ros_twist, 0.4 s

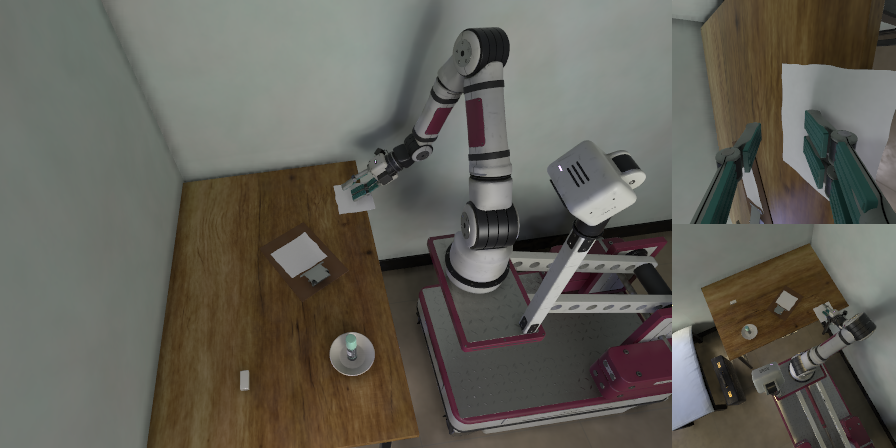R 637 -328 785, 82 1 -58, -58 0 -82, 43. Camera 753 626 1778, -4 -64 -77, -99 13 -6

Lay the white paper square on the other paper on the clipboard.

twist: {linear: {x: -0.075, y: 0.000, z: 0.044}, angular: {x: 0.00, y: -0.01, z: -0.02}}
gripper: {position: 0.044}
